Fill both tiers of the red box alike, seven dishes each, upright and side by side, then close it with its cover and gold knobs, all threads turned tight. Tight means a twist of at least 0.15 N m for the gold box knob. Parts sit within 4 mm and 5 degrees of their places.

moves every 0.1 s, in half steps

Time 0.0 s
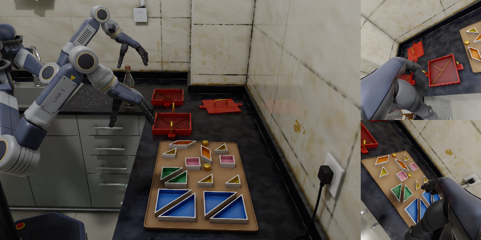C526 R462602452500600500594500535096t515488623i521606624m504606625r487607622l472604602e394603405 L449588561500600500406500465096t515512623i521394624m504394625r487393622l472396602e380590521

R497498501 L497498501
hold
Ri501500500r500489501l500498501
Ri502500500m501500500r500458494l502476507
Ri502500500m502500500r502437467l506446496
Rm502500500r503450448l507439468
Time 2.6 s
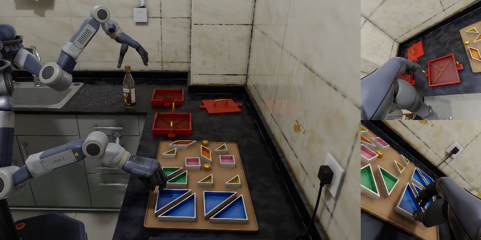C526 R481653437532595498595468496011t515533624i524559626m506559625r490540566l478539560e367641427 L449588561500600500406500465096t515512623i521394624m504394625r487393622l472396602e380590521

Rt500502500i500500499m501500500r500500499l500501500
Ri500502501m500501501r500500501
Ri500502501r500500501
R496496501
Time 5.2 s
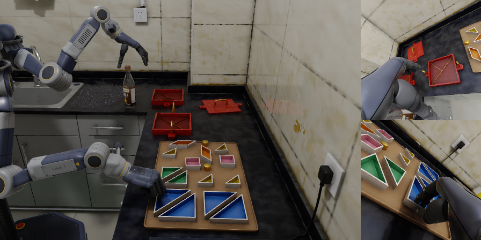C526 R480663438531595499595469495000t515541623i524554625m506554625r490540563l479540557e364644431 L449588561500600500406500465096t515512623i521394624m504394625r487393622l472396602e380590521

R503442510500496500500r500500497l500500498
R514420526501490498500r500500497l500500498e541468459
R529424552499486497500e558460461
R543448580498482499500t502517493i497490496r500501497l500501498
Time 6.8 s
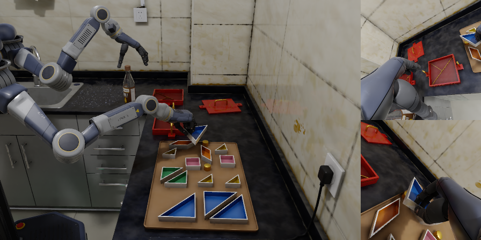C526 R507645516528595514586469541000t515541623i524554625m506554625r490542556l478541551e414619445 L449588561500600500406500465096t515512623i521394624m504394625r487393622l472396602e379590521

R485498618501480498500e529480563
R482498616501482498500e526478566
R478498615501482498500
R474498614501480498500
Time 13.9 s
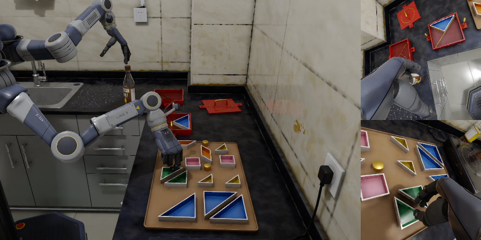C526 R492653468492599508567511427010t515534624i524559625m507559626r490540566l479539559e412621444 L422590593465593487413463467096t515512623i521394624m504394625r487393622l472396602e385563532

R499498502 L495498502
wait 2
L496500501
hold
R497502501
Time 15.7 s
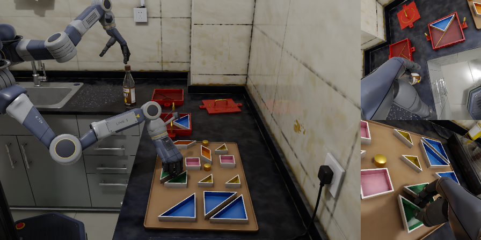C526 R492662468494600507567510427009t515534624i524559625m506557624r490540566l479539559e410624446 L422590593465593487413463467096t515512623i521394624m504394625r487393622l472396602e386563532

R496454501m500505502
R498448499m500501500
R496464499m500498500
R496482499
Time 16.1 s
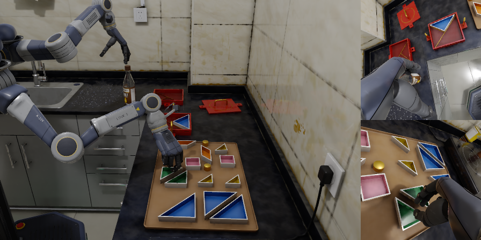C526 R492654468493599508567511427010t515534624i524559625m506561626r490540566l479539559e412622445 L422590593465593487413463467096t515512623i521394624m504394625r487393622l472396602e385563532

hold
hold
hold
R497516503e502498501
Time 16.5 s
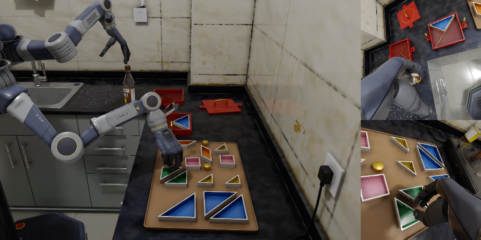C526 R492654468493599508567511427010t515534624i524559625m506560626r490540566l479539559e412622445 L422590593465593487413463467096t515512623i521394624m504394625r487393622l472396602e385563532

R496532505497502501500
R495538502
R497532503
R497524501
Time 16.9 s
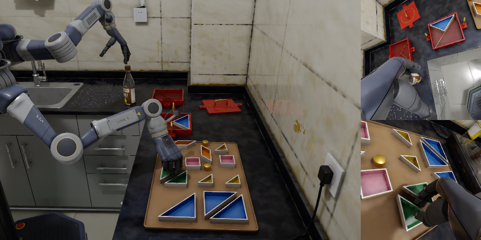C526 R492661468492599507566511426010t515534624i524559625m506560626r490540566l479539559e411623446 L422590593465593487413463467096t515512623i521394624m504394625r487393622l472396602e385563532

R497516501501500498500
R496512501m500501500
hold
R497510501m500503501
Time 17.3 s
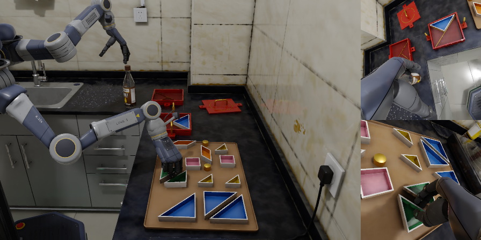C526 R492662468494600507567509426008t515534624i524559625m506556624r490540566l479539559e410624446 L422589593465593487413463467096t515512623i521394624m504394625r487393622l472396602e385563532

Rm501505502
hold
R496504501m501506503
R497480501m501506503
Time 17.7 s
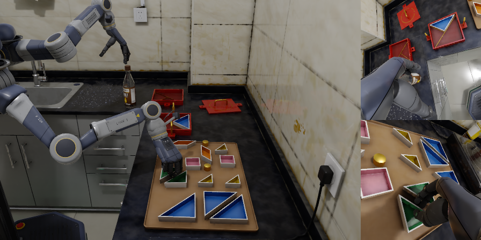C526 R492662468494600507567509426009t515534624i524559625m506557624r490540566l479539559e410624446 L422590593465593487413463467096t515512623i521394624m504394625r487393622l472396602e386563532

R497454501m500506502
R497450501m500501500
R494464498m499498499
R496480499m500497499
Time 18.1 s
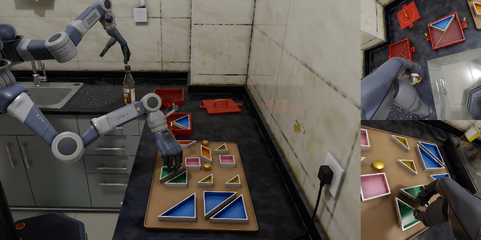C526 R492654468493599507567510426011t515534624i524559625m507562626r490540566l479539559e412622445 L422590593465593487413463467096t515512623i521394624m504394625r487393622l472396602e385563532

hold
hold
hold
hold
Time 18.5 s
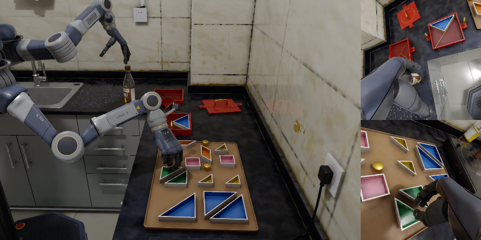C526 R492654468493599508566510426010t515534624i524559625m507560625r490540566l479539559e412621445 L422590593465593487413463467096t515512623i521394624m504394625r487393622l472396602e385563532

R495516502
R494532504502502501500
R497538503e494508500
R497532501
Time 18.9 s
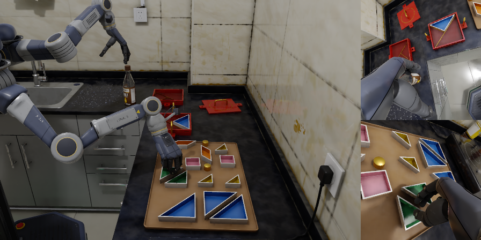C526 R492659469492599508566511426010t515534624i524559625m507560625r490540566l479539559e411623446 L422590593465593487413463467096t515512623i521394624m504394625r487393622l472396602e385563532

R497526501
R497518501
hold
hold
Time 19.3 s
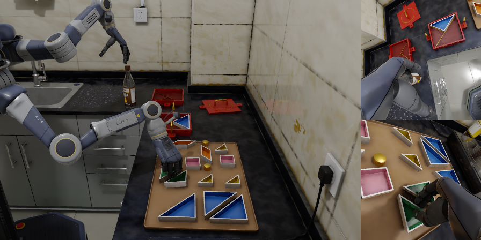C526 R492662469493599508566510426008t515534624i524559625m506556624r490540566l479539559e410624446 L422589593465593487413463467096t515512623i521394624m504394625r487393622l472396602e385563532

R497510501m500504502
Rm500506502
Rm500507503
R496504499m500508503
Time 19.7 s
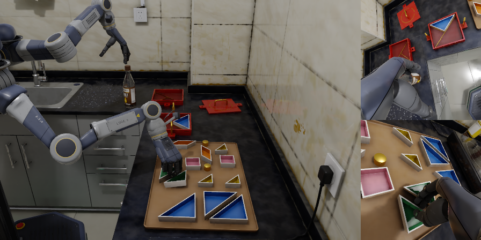C526 R492662469493599508566510425008t515534624i524559625m506555623r490540566l479539559e410624446 L422590593465593487413463467096t515512623i521394624m504394625r487393622l472396602e386563532

R496480499m500508504
R496454499m500508503
R498448499m500501500
R496464499m500497499
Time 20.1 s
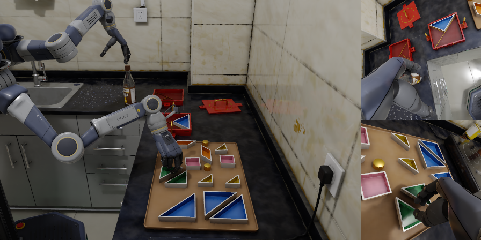C526 R492656469493599508566511425012t515534624i524559625m506564627r490540566l479539559e412622445 L422590593465593487413463467096t515512623i521394624m504394625r487393622l472396602e385563532

R496480499
R497494501498500499500m500497499
hold
R497500501
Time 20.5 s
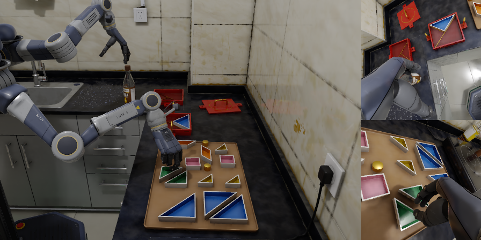C526 R492654468493599508566510425010t515534624i524559625m506560625r490540566l479539559e412621445 L422590593465593487413463467096t515512623i521394624m504394625r487393622l472396602e385563532

R497500501
R495514502
R494532506500502500500
R496538507
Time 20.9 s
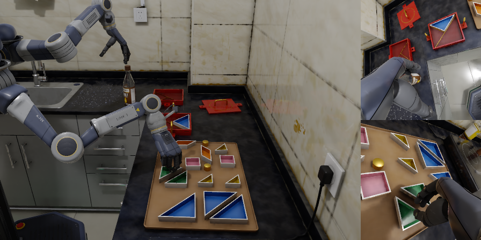C526 R491657469493599508565511425010t515534624i524559625m506559625r490540566l479539559e411623446 L422590593465593487413463467096t515512623i521394624m504394625r487393622l472396602e385563532

R497532503
R497524501
R498516499
R498508499
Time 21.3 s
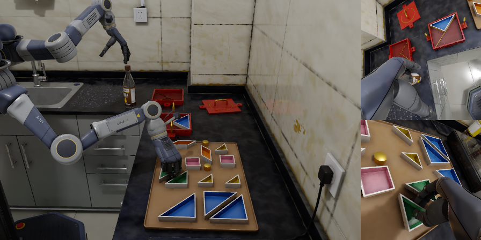C526 R491663469493599508565511425009t515534624i524559625m506559625r490540566l479539559e410625447 L422590593465593487413463467096t515512623i521394624m504394625r487393622l472396602e385563532

hold
Rm501501500
R496498501
hold
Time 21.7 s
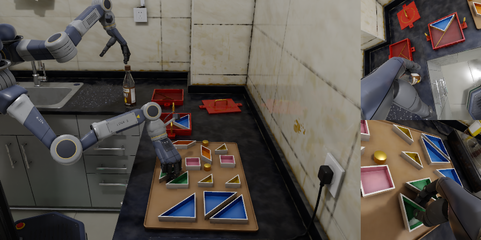C526 R491664469493599508565511425010t515534624i524559625m507559625r490540566l479539559e410625447 L422590593465593487413463467096t515512623i521394624m504394625r487393622l472396602e385563532

R497498501t500503500i500496500m500496500
Rt500504500i500495500
Rt500504500i500495500m499495500
Rt500504500i500494500m500495500
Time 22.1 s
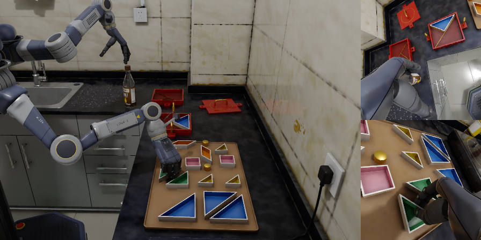C526 R491664469493599508565511425002t515538624i524555626m506555625r490540566l479539559e410625447 L422590593465593487413463467096t515512623i521394624m504394625r487393622l472396602e385563532

Rt500504500m500495500
Rt500502499i499498499m500499499
Rt501509497i499497498m499498498r500500498l500500499
Rt502515494i498494497m499495496r500500497l501500497
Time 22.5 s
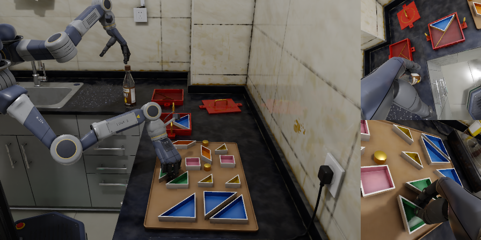C526 R491664469493599508565511425000t515539624i524553625m506554625r490540565l479539559e410625447 L422590593465593487413463467096t515512623i521394624m504394625r487393622l472396602e385563532

Rt502515494r500500497
Rt502515495i498492497m500493497r500500497l501500497
R497494501t502514495r500500497
R497478501r500500497l500500498e508488494
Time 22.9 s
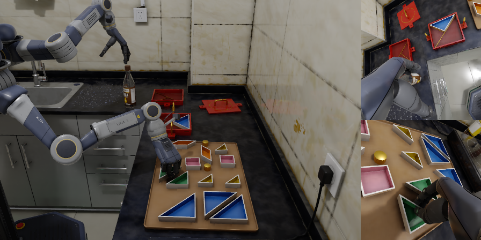C526 R491663469493599508565511425000t515540624i523553625m507553625r490540561l479540555e410625447 L422590593465593487413463467096t515512623i521394624m504394625r487393622l472396602e385563532

R494458504500498500500r500500497l500500498
R478446526500484500500
R459448554500466500500r500501497l500501498
R442464577500454500500
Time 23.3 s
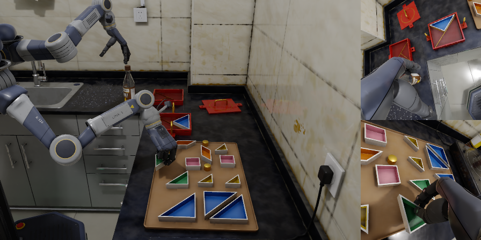C526 R485653477492599506577510437000t515540624i523553625m507553625r491540558l479540553e410624445 L422590593465593487413463467096t515512623i521394624m504394625r487393622l472396602e385563532

R435482592500450500500e485516501
R435494598500448500500r499501499l500501499e489514507
R440496602502448501500e495510515
R451498608501446503500e504504525
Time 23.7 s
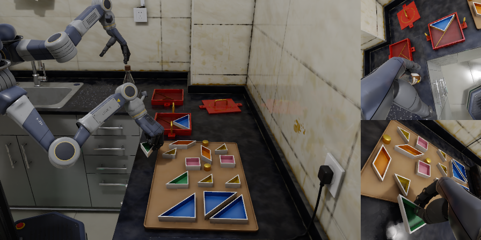C526 R472652499490599503595510472000t515540624i523553625m507553625r490541557l478541552e407628446 L422590593465593487413463467096t515512623i521394624m504394625r487393622l472396602e385563532

R460498611500446500500r500501499l500501499e512494532
R472500613500448500500e521486537
R486498616502448501500e529478544
R500498618502448501500e533470551
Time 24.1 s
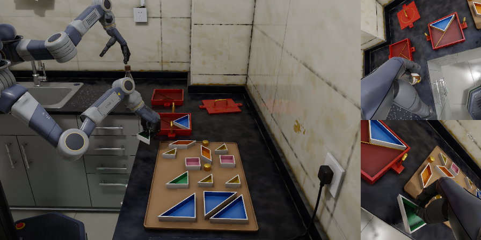C526 R468652524489599498599511512000t515540624i523553625m507553625r490542556l478542551e411625454 L422590593465593487413463467096t515512623i521394624m504394625r487393622l472396602e385563532

R511498616500448500500
R522498615500448500500
R530498611503448499500
R535500607503450499500
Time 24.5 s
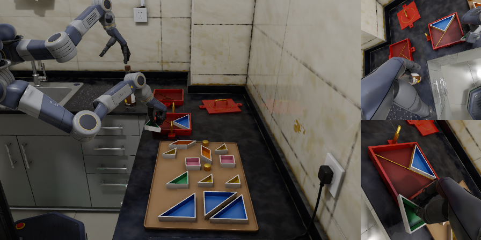C526 R473652548490599494586512549000t515540624i523553625m507553625r490542556l478542551e418616469 L422590593465593487413463467096t515512623i521394624m504394625r487393622l472396602e385563532

R535502596503454499500
R529506571503464499500
R519510544503476499500
R510506520
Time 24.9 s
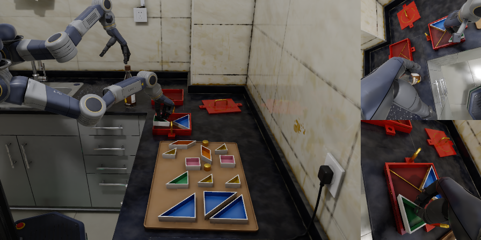C526 R479654563492599492572512568000t515540624i523553625m507553625r490542556l478542551e420608484 L422590593465593487413463467096t515512623i521394624m504394625r487393622l472396602e385563532

R503500503503498499500
R499498497
hold
R498498499501500498500
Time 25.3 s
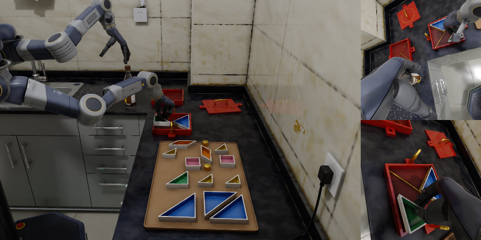C526 R479654563492599493572511569000t515540624i523553625m507553625r490542556l478542551e420607484 L422590593465593487413463467096t515512623i521394624m504394625r487393622l472396602e385563532

hold
R499502497501502496500
R500508494503504492500
R499514496504502493500
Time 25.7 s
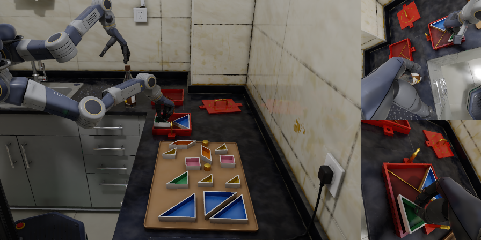C526 R480656562496600494573507568000t515540624i523553625m507553625r490542556l478542551e420609483 L422590593465593487413463467096t515512623i521394624m504394625r487393622l472396602e385563532

R499520497
R499524497
R498524499
R496520501
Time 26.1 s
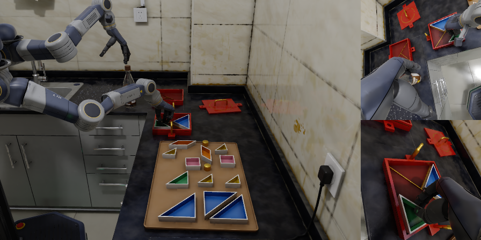C526 R480661562496600495573506568000t515540624i523553625m507553625r490542556l478542551e418612482 L422590593465593487413463467096t515512623i521394624m504394625r487393622l472396602e385563532

R496514501
R498510499
hold
R496500499
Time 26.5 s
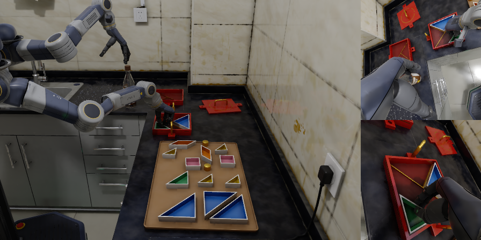C526 R480663562496600495573506568000t515540624i523553625m507553625r490542556l478542551e418613482 L422590593465593487413463467096t515512623i521394624m504394625r487393622l472396602e385563532

hold
R498500499
hold
hold
Rt501507498i499497499m499496498
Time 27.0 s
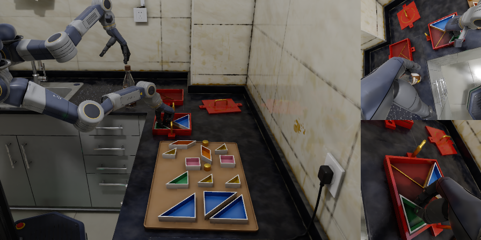C526 R480663562496600495573506568000t515540624i523553625m507553625r490542556l478542551e418613482 L422590593465593487413463467096t515512623i521394624m504394625r487393622l472396602e385563532

Rt500501500i500499500m500499500
Rt500499500i500502500m500502500
Rt500498500i500503500m500503500
R496498499t500497500i500505500m500504500
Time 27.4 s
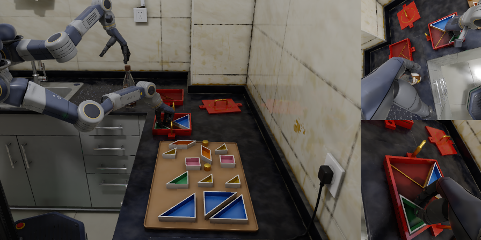C526 R480663562496600495573506568003t515537624i523555626m507556625r490542556l478542551e418613482 L422590593465593487413463467096t515512623i521394624m504394625r487393622l472396602e385563532

Rt500497500i500503500m500503500
Rt500498500i500503500m500503500r500499502l500499501
Rr500497503l501498505
Rr500499506l500499503
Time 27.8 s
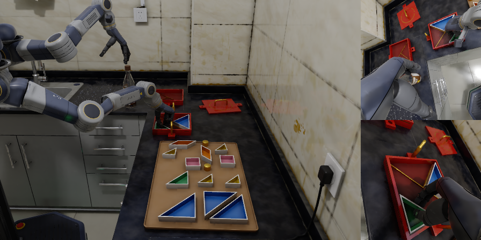C526 R480663562496600495573506568009t515535624i523559626m507559625r490540559l478541554e418613482 L422590593465593487413463467096t515512623i521394624m504394625r487393622l472396602e385563532

Rr500500504l501498505
R498486499t500499500r500499503l500499504e506488500
R498466499r500500502
R495446484r500500502l500500502
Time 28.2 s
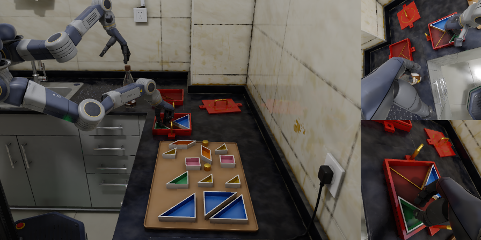C526 R480658562497600495573506568010t515534624i523559626m507559625r490540563l478539558e419611482 L422590593465593487413463467096t515512623i521394624m504394625r487393622l472396602e385563532

R488432454r500500502
R480434421501500498500r500500502l501500501
R476452397503500499500r500500502
R472468383e484534399
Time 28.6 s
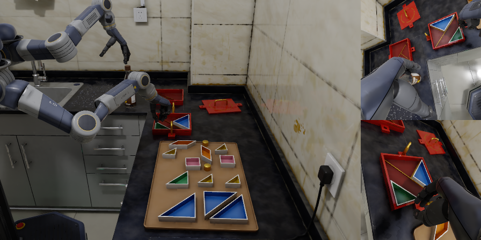C526 R476646544498600497573504568010t515534624i523559626m507559625r490540566l479539559e419615466 L422590593465593487413463467096t515512623i521394624m504394625r487393622l472396602e385563532

R471476380502500501500e476532403
R469480380e465532410
R469482380500500500500e457532416
R471480380501500498500e452528423
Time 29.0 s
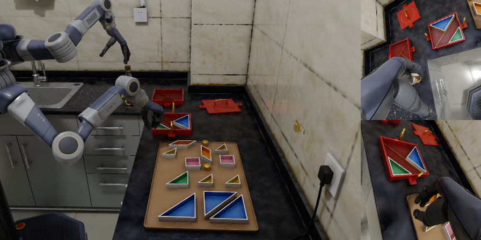C526 R469642518499600498574502568010t515534624i523559626m507559625r490540566l479539559e411623446 L422590593465593487413463467096t515512623i521394624m504394625r487393622l472396602e385563532

R472480378e448526429
R471482380502498501500e447522438
R473482387e447518444
R477484406500500500500e457512458
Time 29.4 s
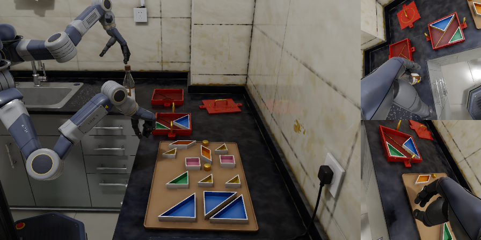C526 R464638493500600500573500568010t515534624i523559626m507559625r490540566l479539559e399628431 L422589593465593487413463467096t515512623i521394624m504394625r487393622l472396602e385563532

R481488432500500500500e469506473
R488494460
R495496484
hold
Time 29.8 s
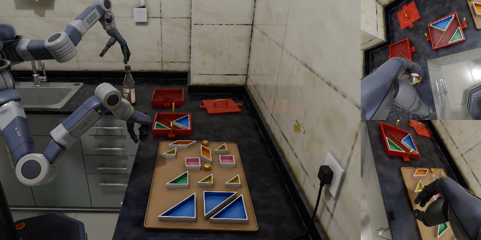C526 R462637485500600500573500568010t515534624i523559626m507559625r490540566l479539559e394629427 L422590593465593487413463467096t515512623i521394624m504394625r487393622l472396602e386563532

hold
hold
Le504510506
Le510524514
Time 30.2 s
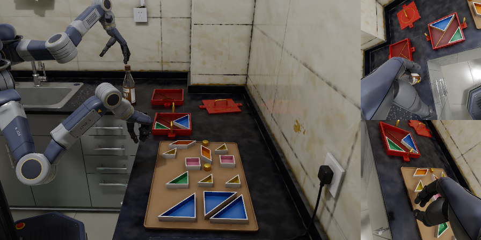C526 R462637485500600500573500568010t515534624i523559626m507559625r490540566l479539559e394629427 L422590593465593487413463467096t515512623i521394624m504394625r487393622l472396602e386564532

Le513532519
hold
hold
hold
hold
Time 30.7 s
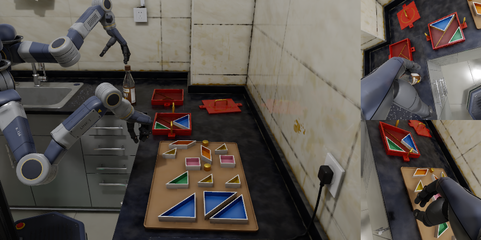C526 R462637485500600500573500568010t515534624i523559626m507559625r490540566l479539559e394629427 L422590593465593487413463467096t515512623i521394624m504394625r487393622l472396602e387568534

B505499501
B514498502
B524496504
B533494506
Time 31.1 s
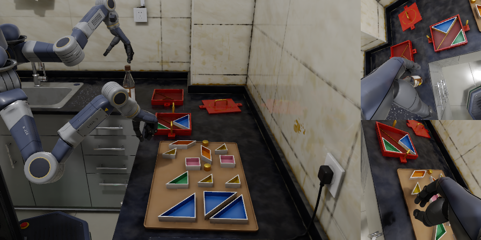C526 R469637488500600500573500569010t515534624i523559626m507559625r490540566l479539559e400629429 L428589595465593487413463466096t515512623i521394624m504394625r487393622l472396602e392568536

B541492507
B547492508
B550492508
B551491509
